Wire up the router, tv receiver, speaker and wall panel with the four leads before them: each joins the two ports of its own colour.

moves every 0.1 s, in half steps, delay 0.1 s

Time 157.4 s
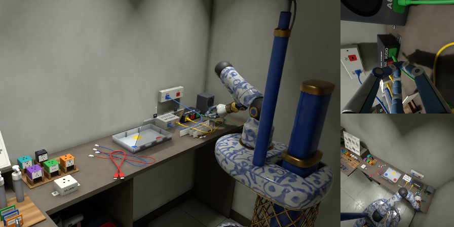C521 R569680711423549542516578439000t500495649i508504649m493504649e575589648

R489502502
R491504501
R494502501
R494502501503500501500
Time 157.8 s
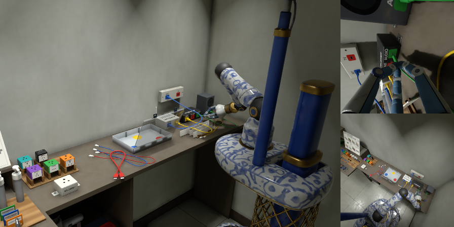C521 R566681712423548542516578439000t500495649i508504649m493504649e574590648

R498500504
R501498506502498503500
Rt500508496
hold
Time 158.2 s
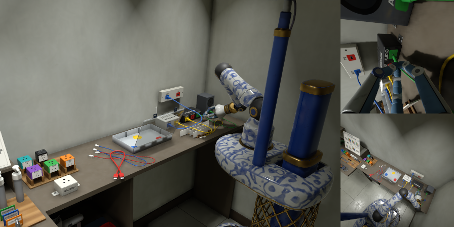C521 R566680713422546542515579441000t500496649i508505649m493505649e575591649

R498500501
hold
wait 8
R496504505504498502500t500509495i489493493m512493493
R495506508508498505500t500511494i486492492m514491492
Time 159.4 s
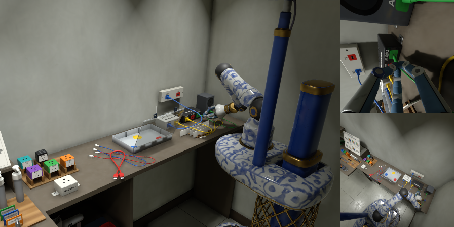C521 R566681713421545542515580442000t500496649i507505649m493505649e575592649

R493504509506498506500
R492502507503498505500
R491502505t500505496i492494494m509493493
R491502505t500495498i500498497m500498496
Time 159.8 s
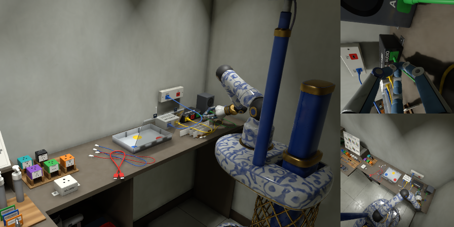C521 R565681714419542542513582444000t500496648i507506649m493506649e577594650

R490500506498504497500t500489499i506502498m494502498
R490500506494508494500t500489499i507503498m493502498
R490500503495506496500i506503499m493502499
R493500504t500505500i497498500m500497501
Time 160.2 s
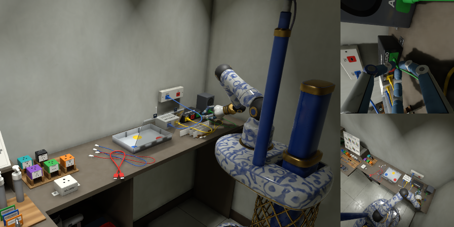C521 R564682715422545543514580441012t500485646i513507646m490508645e575592649

R495500503t500505500i497498500m500497501
Rt500505500i496498500
R499500498t500505500i495497500m504498500
R499502498t500505500m504498500
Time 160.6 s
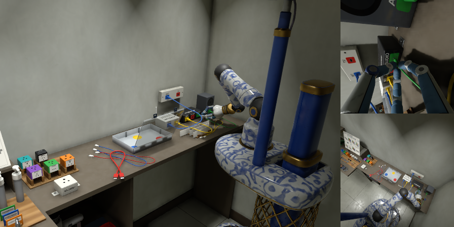C521 R563682715422545544514580441004t500491647i509505647m490506646e574592649

Rt500505500i495497500m504498500
Rt500506500i499499500m505497500
R500500500t500506499i499499499
Rt500506499m506496499
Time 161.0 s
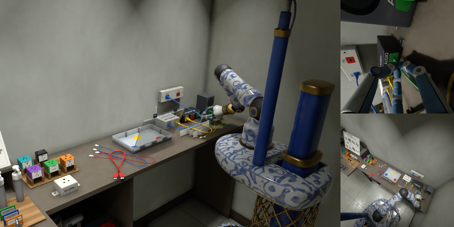C521 R563682715422545544514580441000t500495648i508505648m493505648e574592649

Rm507495498
Rt500506497i493496497m507495496
R498500501t500508496i492495496m508494495
R495500503i491495496
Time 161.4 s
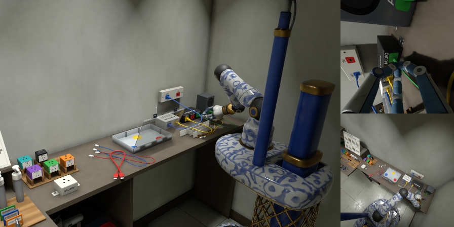C521 R563682715422545544514580441000t500495649i508505648m494505649e574592649

R491500505m508494495
R486498508t500509495i491494495m510493494
R485498509500500500500t500510495i490493494m510492493
R485496509
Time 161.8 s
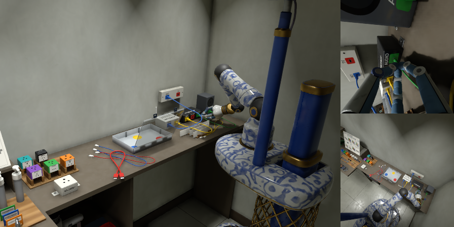C521 R563682715423546544514579441000t500496648i507506648m494506648e574592648

R484496512
R485500514
R485502514
R484502512
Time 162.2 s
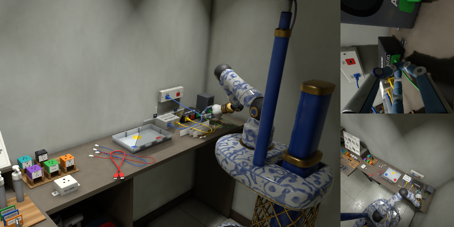C521 R562682717423546543514579441000t500497648i507507647m493506648e574592648

R483502510
R482502509
R481500507
hold
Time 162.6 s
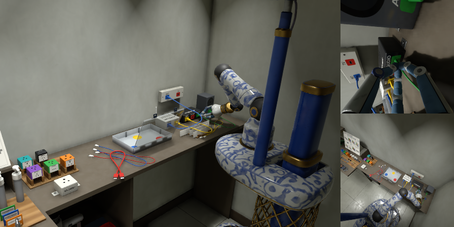C521 R561681717423547544514579441000t500497648i507507647m493506648e573592648

R484502508
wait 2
R494502501
R502504496
R506504494i490492495
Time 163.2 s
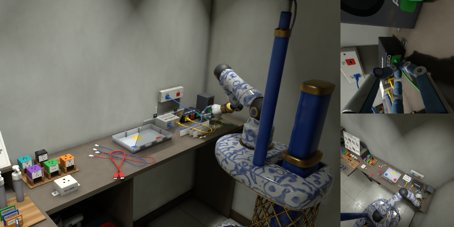C521 R562681716423546544514579441000t500497648i507506647m493506648e574592648

R505504492t500508495i491493495m510493494
R504502495t500503496i495496496m505495496
R504500495t500494498i503501498m497500498
R506498494t500489499i507504499m492504499
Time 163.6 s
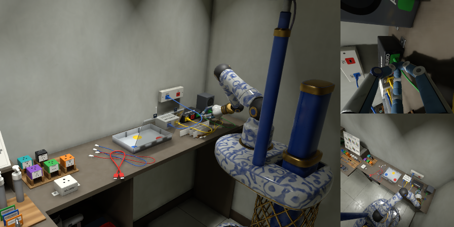C521 R562682715422546544514580441000t500493647i508504647m493504647e574592648

R509496495t500489499i508505500m492505499
R510492494
R515490491t500497500
R521484488
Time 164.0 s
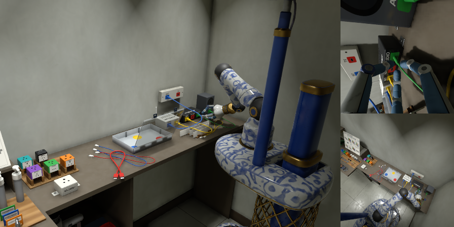C521 R565680714423546544514580441018t500483646i515509647m485508646e575591648

R522478487
R515484491
hold
Ri499500500
